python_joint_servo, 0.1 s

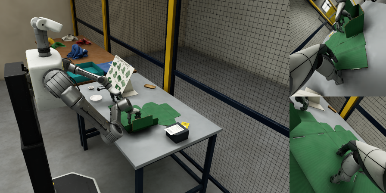R joints 33 20 -64 93 10 -61 50, 584 17 18, 1 0 -100, 90 44 1, 81, tips 11 4 134, 25 99 135, 7 102 135, -11 43 72. L joints 21 61 -48 97 87 -26 -45, 577 332 18, 21 -10 -97, -51 84 -20, 19, tips 16 -26 123, 17 -75 124, 7 -47 80, -11 -43 72. Torso joints 821. Base. Camera -28 -1387 1063, 39 79 -48, 90 -44 2
right.servo_j([0.573, 0.355, -1.125, 1.618, 0.167, -1.072, 0.881])
right.gripper.move(0.081)
right.move_thumb(0.011, 0.004, 0.134)
right.move_index(0.025, 0.099, 0.135)
right.move_middle(0.007, 0.102, 0.135)
right.move_ring(-0.011, 0.043, 0.072)
left.servo_j([0.360, 1.058, -0.830, 1.695, 1.510, -0.449, -0.791])
left.gripper.move(0.019)
left.move_thumb(0.016, -0.026, 0.123)
left.move_index(0.017, -0.075, 0.124)
left.move_middle(0.007, -0.047, 0.080)
left.move_ring(-0.011, -0.043, 0.072)
torso.move(0.821)
base.move(0.000, 0.000, 0.000)

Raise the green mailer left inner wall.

right.servo_j([0.552, 0.346, -1.128, 1.579, 0.131, -1.021, 0.896])
right.gripper.move(0.066)
right.move_thumb(0.014, 0.024, 0.134)
right.move_middle(0.007, 0.102, 0.137)
left.servo_j([0.362, 1.032, -0.830, 1.657, 1.541, -0.451, -0.840])
left.gripper.move(0.018)
left.move_thumb(0.016, -0.027, 0.122)
left.move_index(0.018, -0.075, 0.123)
left.move_middle(0.007, -0.047, 0.081)
torso.move(0.820)
